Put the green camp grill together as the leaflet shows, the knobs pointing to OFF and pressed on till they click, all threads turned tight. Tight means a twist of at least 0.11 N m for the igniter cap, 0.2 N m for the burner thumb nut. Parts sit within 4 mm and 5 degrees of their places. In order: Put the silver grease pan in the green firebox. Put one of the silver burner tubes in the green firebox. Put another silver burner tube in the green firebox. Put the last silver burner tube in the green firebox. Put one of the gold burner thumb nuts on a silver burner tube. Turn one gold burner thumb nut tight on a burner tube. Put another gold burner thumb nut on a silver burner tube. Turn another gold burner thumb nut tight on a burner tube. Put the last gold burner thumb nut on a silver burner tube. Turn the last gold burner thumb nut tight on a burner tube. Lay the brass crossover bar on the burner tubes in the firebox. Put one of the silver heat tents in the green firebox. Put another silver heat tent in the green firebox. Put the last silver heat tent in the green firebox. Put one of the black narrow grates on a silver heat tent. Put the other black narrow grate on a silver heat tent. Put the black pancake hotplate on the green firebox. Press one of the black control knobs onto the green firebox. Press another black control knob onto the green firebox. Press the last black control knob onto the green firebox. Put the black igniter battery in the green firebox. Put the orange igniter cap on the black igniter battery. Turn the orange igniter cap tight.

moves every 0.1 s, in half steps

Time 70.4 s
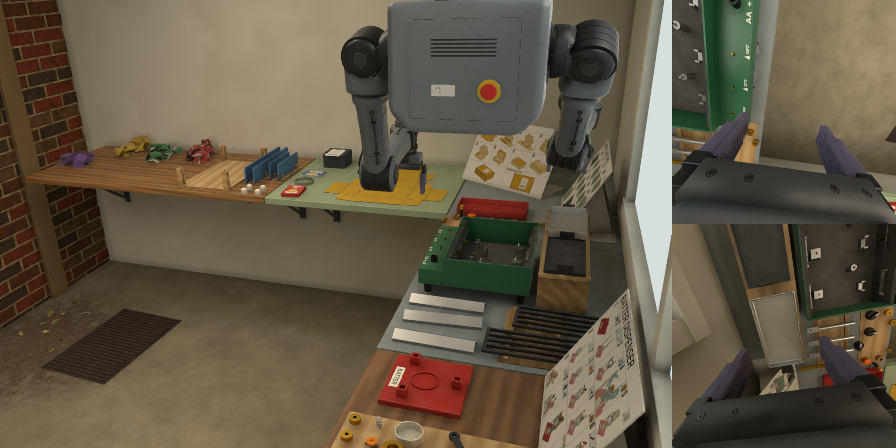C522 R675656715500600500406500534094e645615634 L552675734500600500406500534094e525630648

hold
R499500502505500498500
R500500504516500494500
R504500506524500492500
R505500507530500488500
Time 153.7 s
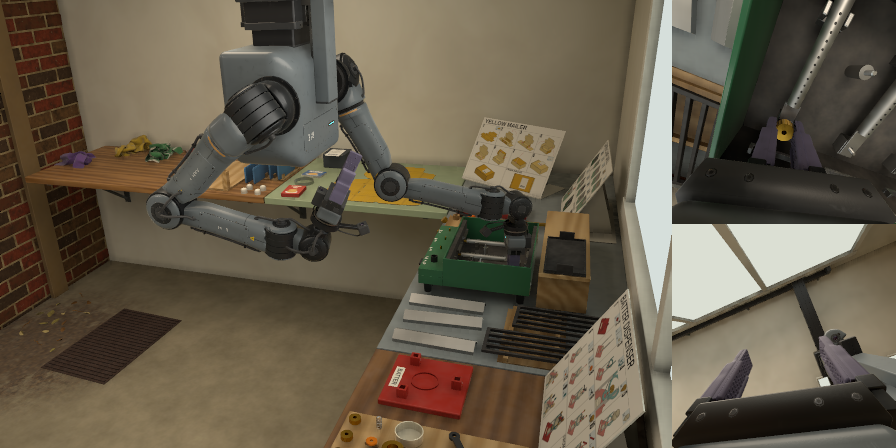C522 R506596565542411486517493598094e398627596 L623717662501600500524500597022e535646677

L496498500500614500500
L496498500502614501500
L497498501502614501500
L497498501500614500500
L497498501500614500500
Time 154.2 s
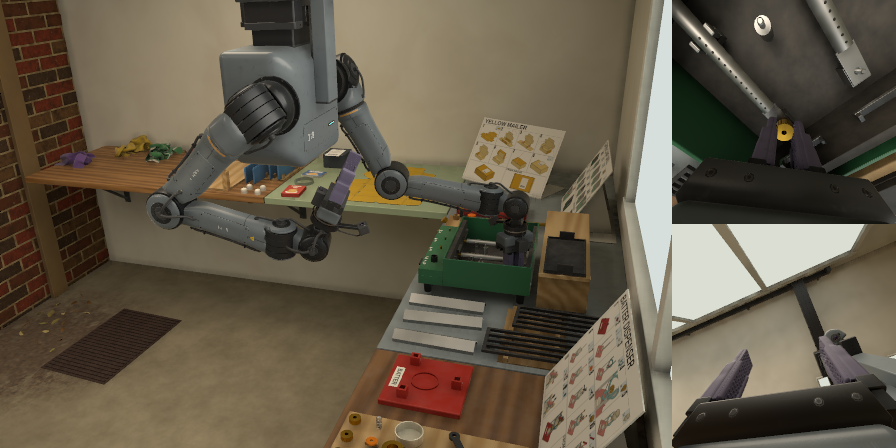C522 R506596565542411486517493598094e398627596 L623717662500600500594500534022e536646682

L497498501500614500500
L497498501500612500500
L497498501500612500500
L499498502500614500500
L499498502500614500500e530482521
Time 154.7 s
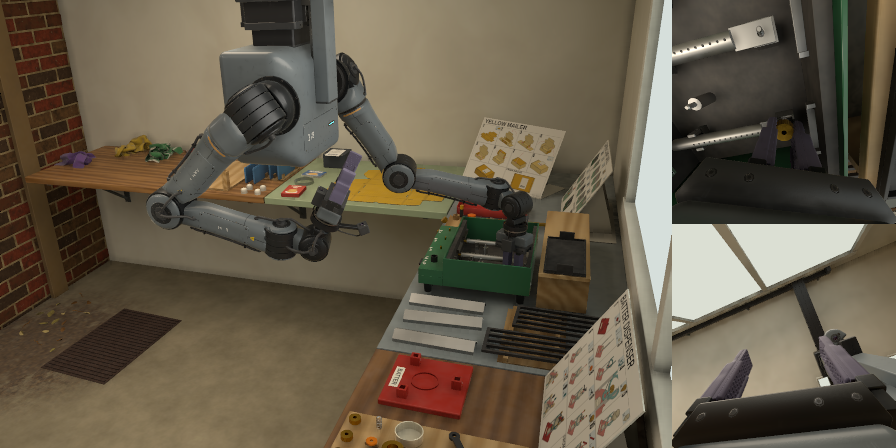C522 R506596565543411486517493598094e398627596 L623717662500600500565500424022e543643688

L500498500500614500500
L500498500500612500500
L500498500500604500510
L500498500500564500509
L500498500500522500500
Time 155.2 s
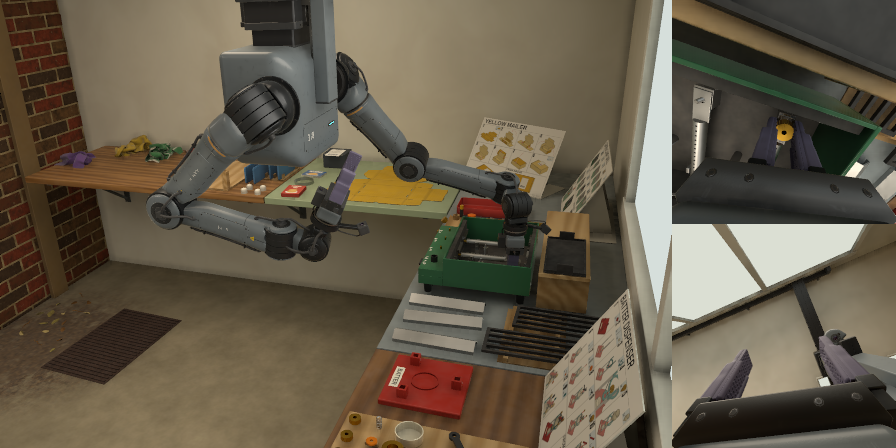C522 R506596565542411486517493598094e398627596 L623717663500600500478500403022e551637694

hold
L500498500
hold
hold
hold
L500500500500450500500e479516488
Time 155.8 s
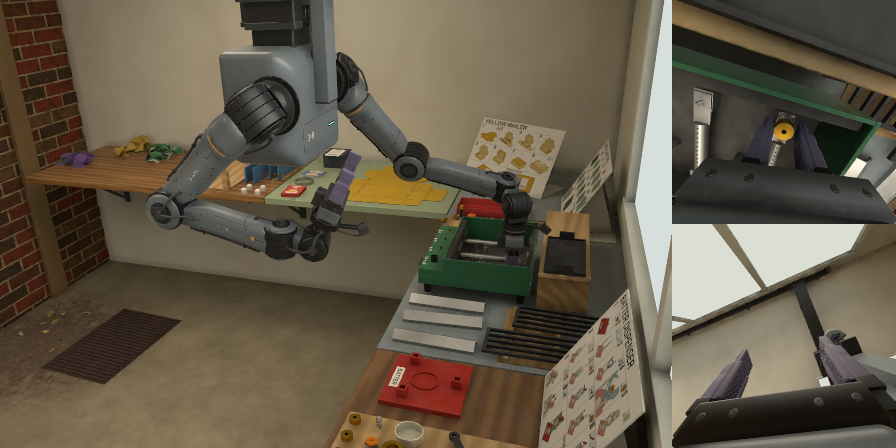C522 R506596565543411486517493598094e398627596 L623717663500600500476500403031e551636694

L500500500500402500500
L496502498500388500500
L500500500501386498500
L502500501501386498500
L500500500500388500500
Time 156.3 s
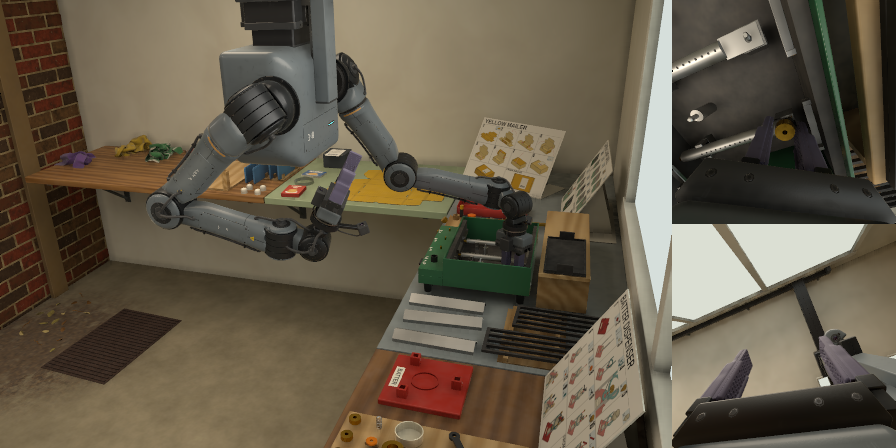C522 R506596565543411486517493598094e398627596 L623717663500600500571500430031e542643688

L500500500500388500500
L500500500500386500500
L500500500500388500500
L500500500502388501500
L500500500502388501500
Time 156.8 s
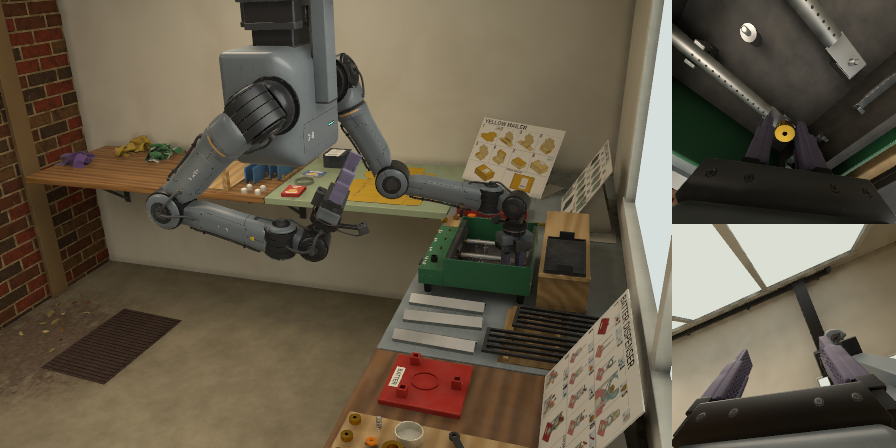C522 R506596565543411486517493598094e398627596 L623717663500600500595501531031e536646682

L501498498501388498500
L500500500500388500500
L500502500500388500500
L502500501502386501500
L500500500502386501500e509490471
